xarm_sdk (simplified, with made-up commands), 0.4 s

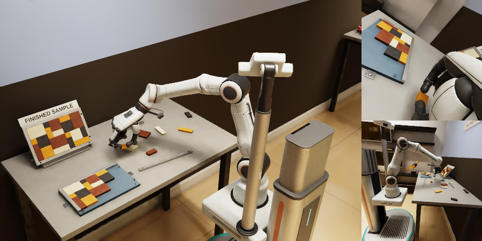R 561 335 908, 4 16 -99, 20 97 16, 9, tips 24 45 154, 25 86 156, 9 64 89, -14 60 80, -31 60 73. Base. Camera -754 1153 1982, 64 -57 -52, -66 -75 2
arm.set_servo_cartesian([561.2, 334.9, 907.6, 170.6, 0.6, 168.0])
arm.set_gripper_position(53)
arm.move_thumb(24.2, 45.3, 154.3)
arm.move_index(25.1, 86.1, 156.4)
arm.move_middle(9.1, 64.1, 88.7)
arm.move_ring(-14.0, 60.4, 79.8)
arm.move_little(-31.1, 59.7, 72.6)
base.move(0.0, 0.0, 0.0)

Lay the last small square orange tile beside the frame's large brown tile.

arm.set_servo_cartesian([492.0, 411.0, 901.5, 168.5, 0.3, 174.0])
arm.set_gripper_position(0)
arm.move_thumb(25.4, 55.2, 150.0)
arm.move_index(26.6, 76.4, 152.1)
arm.move_middle(9.1, 64.1, 88.6)
arm.move_ring(-14.1, 60.0, 79.9)
arm.move_little(-30.6, 59.7, 72.5)
